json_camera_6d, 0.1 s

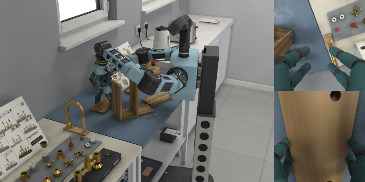R -216 84 2216, 0 90 43, 91 18 -38, 104, tips 19 -60 132, 19 60 132, -19 60 132, -19 -60 132. L -197 -33 1740, -13 82 56, -74 29 -61, 35, tips 19 26 131, 19 -25 131, -19 -24 132, -19 24 131. Base. Camera 1869, 0 -90 -43
{"right": {"position": [-0.216, 0.084, 2.216], "rotation": [0.424, -0.389, 0.818, 0.905, 0.180, -0.385], "gripper": 0.104, "thumb": [0.019, -0.060, 0.132], "index": [0.019, 0.060, 0.132], "middle": [-0.019, 0.060, 0.132], "ring": [-0.019, -0.060, 0.132]}, "left": {"position": [-0.197, -0.033, 1.740], "rotation": [0.663, 0.491, -0.565, -0.737, 0.294, -0.609], "gripper": 0.035, "thumb": [0.019, 0.026, 0.131], "index": [0.019, -0.025, 0.131], "middle": [-0.019, -0.024, 0.132], "ring": [-0.019, 0.024, 0.131]}, "base": [0.000, 0.000, 0.000]}

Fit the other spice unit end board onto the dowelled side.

{"right": {"position": [-0.215, 0.071, 2.211], "rotation": [0.425, -0.389, 0.817, 0.905, 0.179, -0.386], "gripper": 0.089, "thumb": [0.018, -0.024, 0.133], "index": [0.019, 0.006, 0.130], "middle": [-0.019, 0.006, 0.129], "ring": [-0.019, -0.006, 0.129]}, "left": {"position": [-0.193, -0.039, 1.749], "rotation": [0.608, 0.520, -0.600, -0.782, 0.261, -0.566], "gripper": 0.033, "thumb": [0.019, 0.025, 0.131], "index": [0.019, -0.024, 0.131], "middle": [-0.019, -0.025, 0.132], "ring": [-0.019, 0.025, 0.131]}, "base": [0.000, 0.000, 0.000]}
